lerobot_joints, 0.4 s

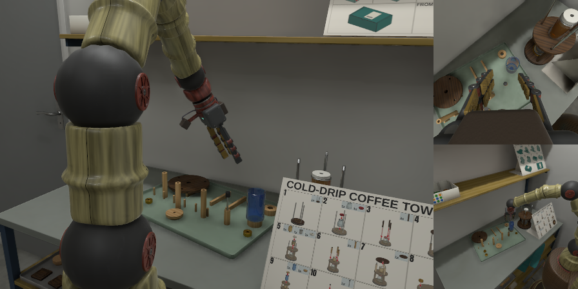R joints -3 4 27 92 -35 46 82, 644 -88 1070, 27 -41 -87, -83 -56 0, 61. Torso joints 182. Base. Camera -361 -225 1397, 94 17 -28, 19 -98 2
{"j1.pos": -2.6, "j2.pos": 3.9, "j3.pos": 27.2, "j4.pos": 92.2, "j5.pos": -35.5, "j6.pos": 46.1, "j7.pos": 81.5, "grip.pos": 46, "t1.pos": 182.4, "forward.pos": 0.0, "left.pos": 0.0, "turn_left.pos": 0.0}

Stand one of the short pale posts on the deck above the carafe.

{"j1.pos": -10.5, "j2.pos": 8.6, "j3.pos": 30.0, "j4.pos": 88.9, "j5.pos": -39.3, "j6.pos": 46.1, "j7.pos": 92.7, "grip.pos": 46, "t1.pos": 182.4, "forward.pos": 0.1, "left.pos": 0.0, "turn_left.pos": 0.0}
